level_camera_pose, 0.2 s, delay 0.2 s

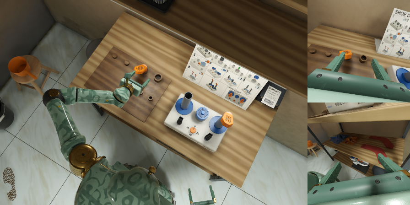R 265 1564 -25, -10 37 92, 99 -5 13, 110. L -69 1282 546, 45 51 73, 85 0 -53, 80. Base. Camera 2266, 0 95 30, 100 0 0
R566891244490537592599495513110 L483821386545551573585500447080 B500500500

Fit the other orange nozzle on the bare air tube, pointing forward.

L475830397546551573585500447080
